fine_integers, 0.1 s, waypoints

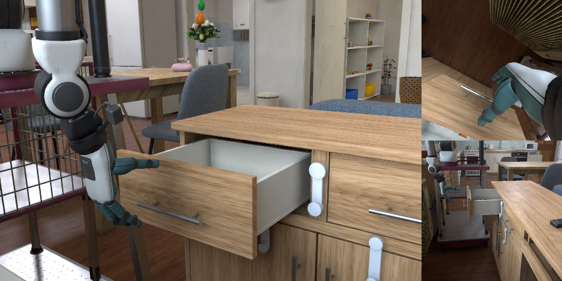R 650 -44 680, 8 88 -47, -4 -47 -88, 95, tips 15 -8 124, 21 103 125, 4 100 127, -13 99 123. Camera 1197 -534 944, -60 76 -23, 79 61 -3
65022,-4450,68031,-20567,938,-560,9451,1522,-812,12414,2070,10323,12451,413,9954,12655,-1266,9903,12266

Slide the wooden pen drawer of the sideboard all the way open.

64951,-5111,69002,-20562,833,-499,9600,1469,-1238,12300,2064,10613,12369,424,10632,12508,-1266,10703,12166
